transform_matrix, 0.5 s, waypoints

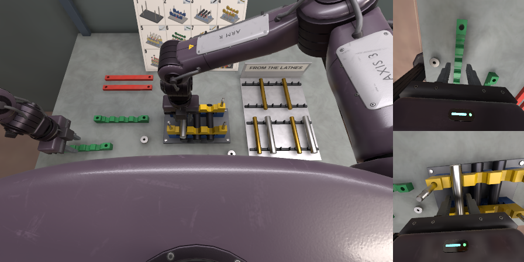R 407 50 65, 0 0 -100, 1 -100 0, 36. L 311 435 50, 0 0 -100, 100 5 0, 38. Base. Head 0 68. Camera 112 4 670, 37 0 -93, 0 -100 0
right matrix: 1.000 0.008 -0.005 0.407 0.008 -1.000 -0.001 0.050 -0.005 0.001 -1.000 0.065; gripper: 0.036
left matrix: -0.047 0.999 -0.001 0.311 0.999 0.047 -0.002 0.435 -0.002 -0.001 -1.000 0.050; gripper: 0.038
base: 0.000 0.000 0.000
head: -0.001 1.185

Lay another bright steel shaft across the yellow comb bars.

right matrix: 1.000 0.008 -0.005 0.404 0.008 -1.000 -0.002 0.028 -0.005 0.002 -1.000 0.109
left matrix: -0.047 0.999 -0.003 0.311 0.999 0.047 -0.001 0.435 -0.001 -0.003 -1.000 0.050
